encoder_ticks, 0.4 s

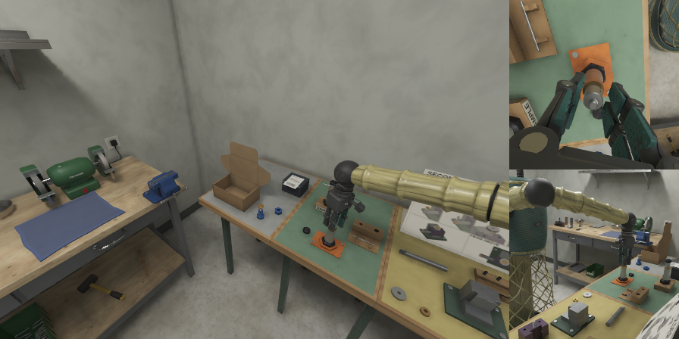R joints 101 11 70 85 -77 -74 -172, 769 140 130, 0 0 -100, -88 47 0, 35. Torso joints 732. Camera 122 53 724, 69 51 -52, 59 -81 0
3200,2169,2845,3012,1175,1209,96,35,732

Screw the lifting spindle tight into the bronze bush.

3200,2169,2845,3011,1176,1209,96,0,732
